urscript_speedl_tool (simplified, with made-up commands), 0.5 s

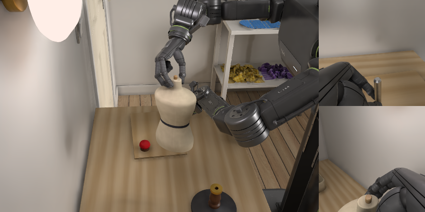R 41 453 748, 25 82 -52, -90 0 -43, 22, tips 13 22 104, 20 55 106, 5 58 105, -9 36 47, -18 35 43. L 33 783 1026, -20 82 54, 94 0 35, 0, tips 12 -30 104, 14 -46 105, 6 -37 57, -8 -33 51, -17 -33 47. Base. Camera 880, 0 58 82, 100 0 0

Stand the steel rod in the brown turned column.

right: speedl(in_tool([0.000, 0.000, 0.000, 0.00, 0.00, 0.00]), a=5)
right: rq_move(232)
right: set_thumb([0.000, 0.000, 0.000])
right: set_index([0.000, 0.000, 0.000])
right: set_middle([0.000, 0.000, 0.000])
right: set_ring([0.000, 0.000, 0.000])
right: set_little([0.000, 0.000, 0.000])
left: speedl(in_tool([0.028, 0.005, -0.044, 0.00, 0.00, 0.00]), a=5)
left: rq_move(254)
left: set_thumb([0.002, 0.002, 0.000])
left: set_index([0.000, 0.000, 0.000])
left: set_middle([0.000, 0.000, -0.006])
left: set_ring([0.000, 0.000, -0.005])
left: set_little([-0.001, -0.002, -0.005])
set_base([0.000, 0.000, 0.000])
